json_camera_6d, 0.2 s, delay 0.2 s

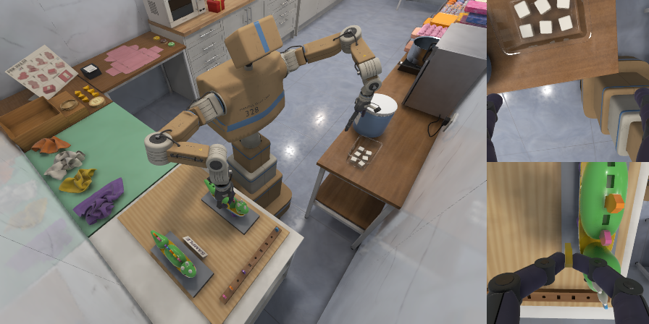R -71 186 1033, 7 63 78, 67 -60 43, 1, tips 0 -8 145, 0 9 146. L 584 -211 1225, 6 61 79, -75 55 -37, 126, tips 0 75 146, 0 -74 147. Base. Camera 1915, -7 -61 -79
{"right": {"position": [-0.071, 0.186, 1.033], "rotation": [-0.738, -0.493, 0.461, 0.672, -0.603, 0.431], "gripper": 0.001, "thumb": [0.000, -0.008, 0.145], "index": [0.000, 0.009, 0.146]}, "left": {"position": [0.584, -0.211, 1.225], "rotation": [0.661, 0.567, -0.492, -0.748, 0.552, -0.368], "gripper": 0.126, "thumb": [0.000, 0.075, 0.146], "index": [0.000, -0.074, 0.147]}, "base": [0.000, 0.000, 0.000]}

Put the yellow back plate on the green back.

{"right": {"position": [-0.066, 0.138, 1.059], "rotation": [-0.755, -0.484, 0.442, 0.652, -0.619, 0.437], "gripper": 0.000, "thumb": [0.000, 0.006, 0.138], "index": [0.000, -0.013, 0.134]}, "left": {"position": [0.584, -0.211, 1.225], "rotation": [0.661, 0.567, -0.492, -0.748, 0.552, -0.369], "gripper": 0.126, "thumb": [0.000, 0.075, 0.146], "index": [0.000, -0.074, 0.147]}, "base": [0.000, 0.000, 0.000]}
